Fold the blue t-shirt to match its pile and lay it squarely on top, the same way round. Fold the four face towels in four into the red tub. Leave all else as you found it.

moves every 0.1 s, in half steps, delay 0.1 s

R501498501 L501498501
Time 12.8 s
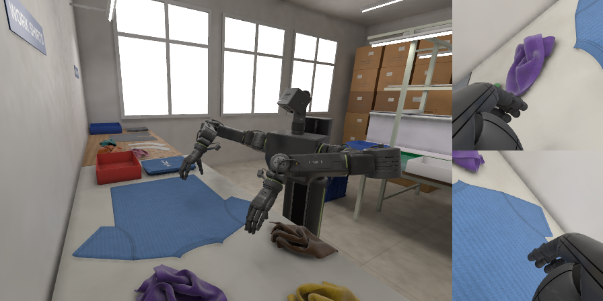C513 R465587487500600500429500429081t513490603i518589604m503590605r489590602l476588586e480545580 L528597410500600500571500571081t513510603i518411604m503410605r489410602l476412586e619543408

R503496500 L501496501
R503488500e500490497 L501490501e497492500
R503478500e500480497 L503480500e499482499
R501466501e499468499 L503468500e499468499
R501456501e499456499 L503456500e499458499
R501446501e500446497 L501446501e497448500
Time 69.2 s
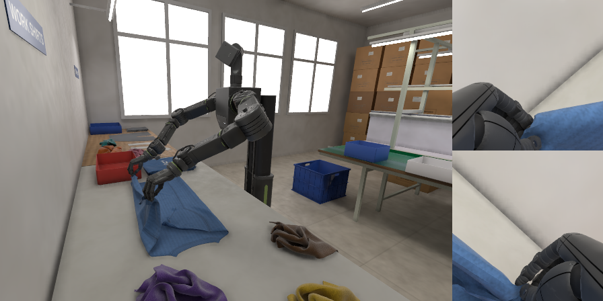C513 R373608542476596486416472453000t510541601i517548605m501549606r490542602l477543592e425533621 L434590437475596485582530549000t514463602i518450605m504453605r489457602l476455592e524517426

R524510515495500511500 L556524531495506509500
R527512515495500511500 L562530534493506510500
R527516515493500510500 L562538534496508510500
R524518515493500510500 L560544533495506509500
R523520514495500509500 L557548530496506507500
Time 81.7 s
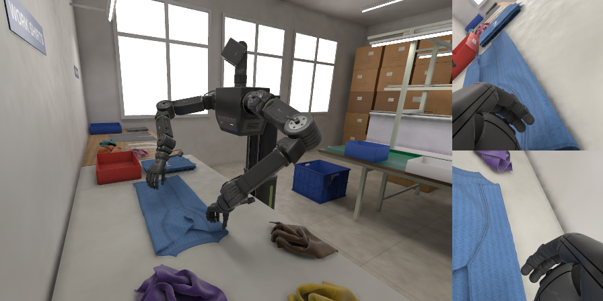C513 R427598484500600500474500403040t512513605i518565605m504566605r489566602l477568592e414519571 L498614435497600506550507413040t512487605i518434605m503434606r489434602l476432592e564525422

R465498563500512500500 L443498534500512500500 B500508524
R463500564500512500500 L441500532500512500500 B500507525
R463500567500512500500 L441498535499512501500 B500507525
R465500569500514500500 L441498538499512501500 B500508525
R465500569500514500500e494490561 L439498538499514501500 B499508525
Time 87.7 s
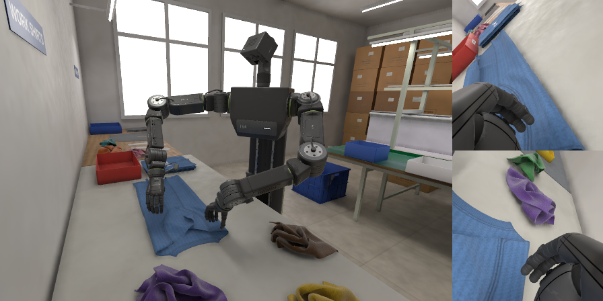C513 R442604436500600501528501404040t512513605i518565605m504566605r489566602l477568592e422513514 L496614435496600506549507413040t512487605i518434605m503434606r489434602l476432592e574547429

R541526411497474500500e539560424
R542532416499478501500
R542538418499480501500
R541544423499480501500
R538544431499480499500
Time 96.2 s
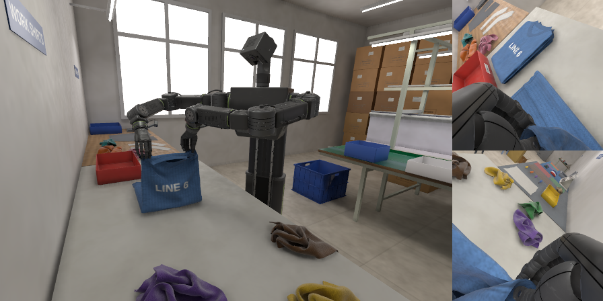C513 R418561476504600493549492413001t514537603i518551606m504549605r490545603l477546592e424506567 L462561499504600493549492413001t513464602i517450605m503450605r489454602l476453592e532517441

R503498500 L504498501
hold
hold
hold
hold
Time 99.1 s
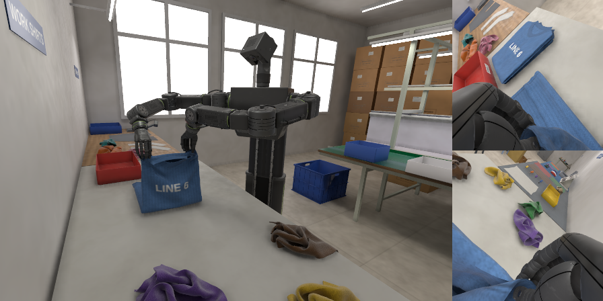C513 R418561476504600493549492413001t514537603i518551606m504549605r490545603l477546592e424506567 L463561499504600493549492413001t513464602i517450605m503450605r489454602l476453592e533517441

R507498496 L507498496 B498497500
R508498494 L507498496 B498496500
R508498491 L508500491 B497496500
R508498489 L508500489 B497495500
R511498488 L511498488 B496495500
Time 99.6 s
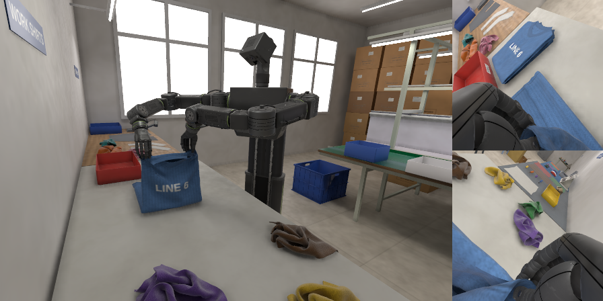C513 R418561476504600493549492413001t514537603i518551606m504549605r490545603l477546592e422506568 L462561500504600493549492413001t513464602i517450605m503450605r489454602l476453592e533518442

R511498486 L514498486 B496494500
R512498484 L512498484 B495494500
R514496483 L514498483 B495493500
R514498480 L514498480 B495492500
R515498478 L515498478 B494491501
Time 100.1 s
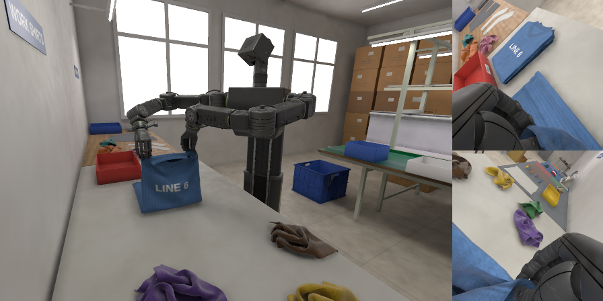C513 R418561476504600493549492413001t514537603i518551606m504549605r490545603l477546592e419507569 L462561500504600493549492413001t513464602i517450605m503450605r489454602l476453592e533518443

R515498478 L515500478499500499500 B494491501
R516498477 L516500477 B493491500
R518496476 L518498476 B493490500
R519498474 L519498474 B493490500
R519498471 L519498471 B493489500
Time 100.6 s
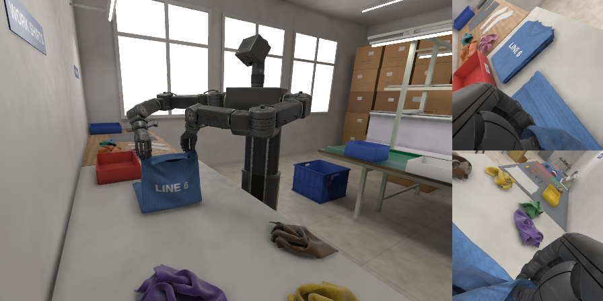C513 R418561476504600493549492413001t514537603i518551606m504549605r490545603l477546592e415507570 L462561500505600492549491413001t513464602i517450605m503450605r489454602l476453592e534518445

R521498470 L521500470 B492489500
R521498470 L522500468 B491488500
R521498470e491498469 L521498470 B491488500
R522496468e491496466 L523498470 B491487500
R522496466e491492466 L522498468 B491487501
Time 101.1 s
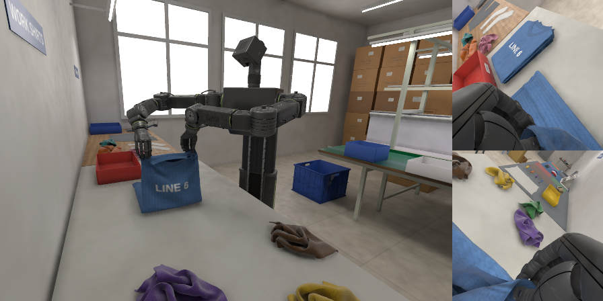C513 R418561477504600493549492413001t514537603i518551606m504549605r490545603l477546592e410507571 L462561500505600492549491413001t513464602i517450605m503450605r489454602l476453592e535518448

R522498466 L523500464 B491487501
R523498464 L523498464 B491486500
R525498466 L525498463 B490486500
R525498466 L523498464 B490486500
R525498466 L523498464 B490486500
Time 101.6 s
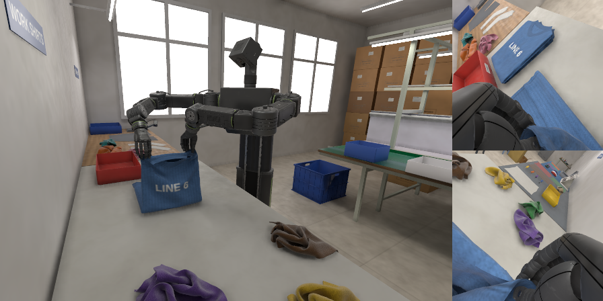C513 R418561476504600493549492413001t514537603i518551606m504549605r490545603l477546592e404506571 L462561500505600492549491413001t513464602i517450605m503450605r489454602l476453592e537518451

R525498463 L525498463 B490485500
R525498460 L526500461 B489485501
R525498460 L526500461 B489485501
R526496461 L525498463 B490485500
R527496463 L526498461 B490485500
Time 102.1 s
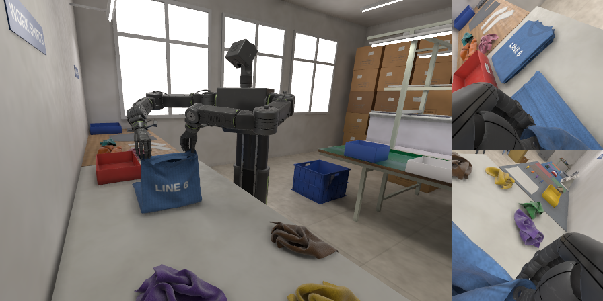C513 R418561477504600493549492413001t514537603i518551606m504549605r490545603l477546592e399506571 L462561500505600492549491413001t513464602i517450605m503450605r489454602l476453592e539518456

R526498461 L525498460 B490485500
R525498463 L525500460 B489485500
R525498463 L526498461 B489485500
R525498463 L525498463 B489485500
R525498463 L526498461 B490485501
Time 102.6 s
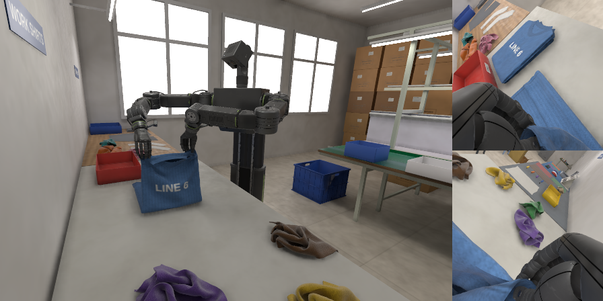C513 R417561477504600493549492413001t514537603i518551606m504549605r490545603l477546592e395506572 L462561500505600492549491413001t513464602i517450605m503450605r489454602l476453592e540518462

R526498461e505494455 L525500463 B490486501
R525498460e506494456 L525500460 B490486500
R526498461e510494455 L525500463 B490486500
R525498463499502501500 L526498464 B490485500
R525498466 L525498466 B490486500
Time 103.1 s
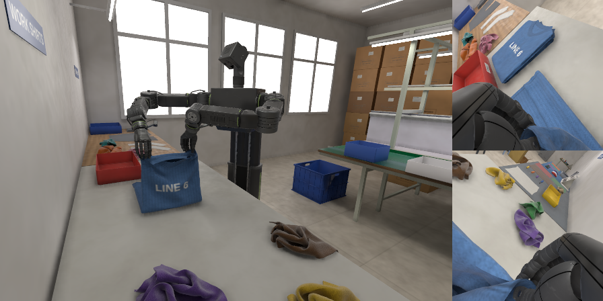C513 R418561476504600493550492413001t514537603i518551606m504549605r490545603l477546592e392505571 L462561500505600493549491414001t513464602i517450605m503450605r489454602l476453592e542519468

R523498467 L523498464 B490486500
R522496466 L522498466 B491487500
R522498466 L523498464 B491487501
R522498466 L522498466 B491488500
R522498468 L522498468 B491488500
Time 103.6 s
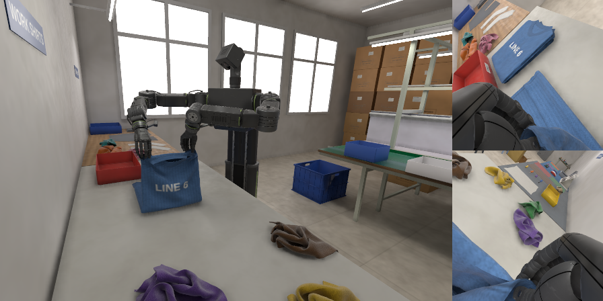C513 R418561476504600493549492413001t514537603i518551606m504549605r490545603l477546592e390505570 L462561500505600493550491414001t513464602i517450605m503450605r489454602l476453592e543518475

R522498471 L522498471 B492488500
R521498473 L521498473 B492488501
R519498471 L519500471 B492489500
R518498473 L518500473 B493490500
R519498474 L518500473 B493490500
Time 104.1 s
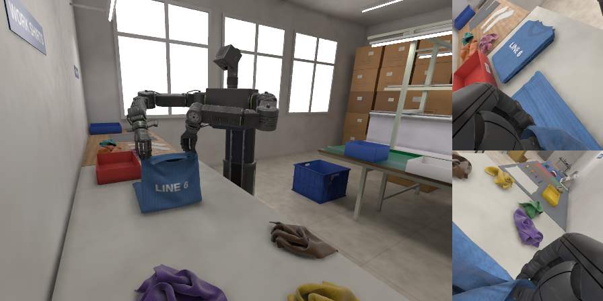C513 R418561477504600493549492413001t514537603i518551606m504549605r490545603l477546592e389505570 L462561500505600493549491414001t513464602i517450605m503450605r489454602l476453592e543518480

R518498476 L518498476 B494490501
R516498477 L516498477500502500500 B494491500
R514496480 L515498478 B494492500
R515498481e511498474 L514498480 B494492500
R514498483e512498476 L515498481 B495493500
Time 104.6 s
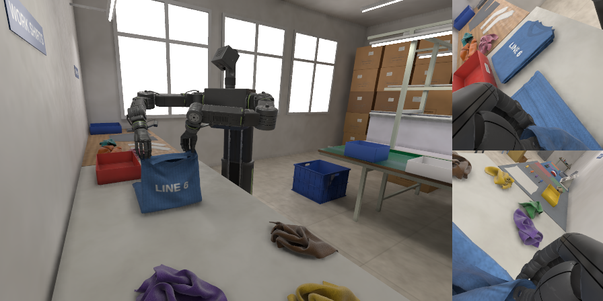C513 R418561476504600493549492413001t514537603i518551606m504549605r490545603l477546592e388505570 L462561500505600493549491413001t513464602i517450605m503450605r489454602l476453592e543518485

R512498484e512498476 L512498484 B496494500
R512498484 L512500484 B496494500
R511498486 L511500486 B496494500
R510498490 L510498490 B497495500
R507498493 L507498493 B497496500
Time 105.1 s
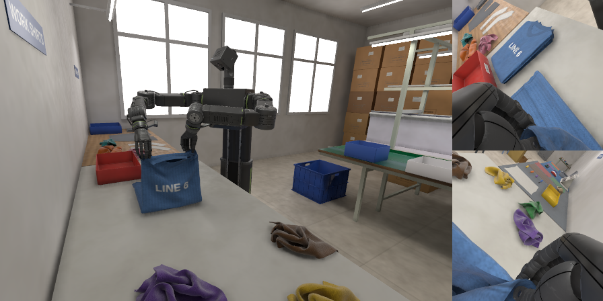C513 R418561476504600493549492413001t514537603i518551606m504549605r490545603l477546592e388505570 L462561500505600493549491413001t513464602i517450605m503450605r489454602l476453592e543518488

R510498493 L507498493 B498497500
R507498493 L507498493 B498498500
R507498496 L507498496 B499498500
hold
R503498500
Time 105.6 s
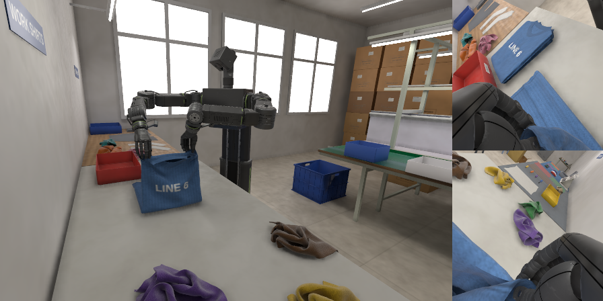C513 R418561476504600493549492413001t514537603i518551606m504549605r490545603l477546592e388505570 L462561499505600493549491413001t513464602i517450605m503450605r489454602l476453592e543518489

hold
L503500500
hold
hold
hold
